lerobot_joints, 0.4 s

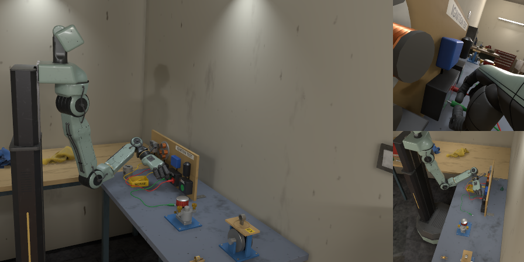R joints -35 10 105 -61 -106 95, 566 96 51, 41 -18 -89, 19 -94 28, 0, tips 23 42 129, 27 66 132, 8 54 76, -13 52 68. Torso joints 585. Base. Camera 2 -1784 830, 35 90 -24, 94 -35 7
{"j1.pos": -35.2, "j2.pos": 9.7, "j3.pos": 105.3, "j4.pos": -60.6, "j5.pos": -106.2, "j6.pos": 95.0, "grip.pos": 0, "thumb_x.pos": 23.3, "thumb_y.pos": 42.4, "thumb_z.pos": 129.0, "index_x.pos": 27.1, "index_y.pos": 66.1, "index_z.pos": 131.8, "middle_x.pos": 8.5, "middle_y.pos": 53.7, "middle_z.pos": 75.9, "ring_x.pos": -13.4, "ring_y.pos": 51.9, "ring_z.pos": 67.7, "t1.pos": 584.7, "forward.pos": 0.0, "left.pos": 0.0, "turn_left.pos": 0.0}

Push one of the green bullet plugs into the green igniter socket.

{"j1.pos": -35.2, "j2.pos": 9.9, "j3.pos": 105.1, "j4.pos": -60.5, "j5.pos": -106.1, "j6.pos": 95.0, "grip.pos": 0, "thumb_x.pos": 26.6, "thumb_y.pos": 60.4, "thumb_z.pos": 118.9, "index_x.pos": 28.7, "index_y.pos": 48.1, "index_z.pos": 118.7, "middle_x.pos": 8.5, "middle_y.pos": 53.7, "middle_z.pos": 76.0, "ring_x.pos": -13.3, "ring_y.pos": 51.9, "ring_z.pos": 67.0, "t1.pos": 584.7, "forward.pos": 0.0, "left.pos": 0.0, "turn_left.pos": 0.0}
